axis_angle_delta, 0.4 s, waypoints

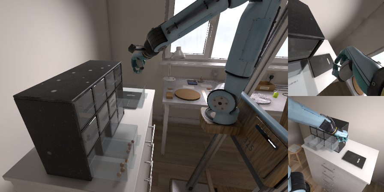R 652 -140 229, 15 -17 -97, 65 -73 22, 0, tips 17 35 107, 19 53 108, 7 43 68, -10 41 61, -21 40 55. Camera 502 586 463, 13 -88 -45, -99 -15 1

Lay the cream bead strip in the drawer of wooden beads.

position: -1.4 4.7 0.4; rotation: -0.08 -0.12 0.99 3.7; thumb: 0.0 0.3 -0.1; index: 0.0 -0.2 -0.1; middle: 0.0 0.0 0.1; ring: 0.0 0.0 0.0; little: 0.0 0.0 0.0
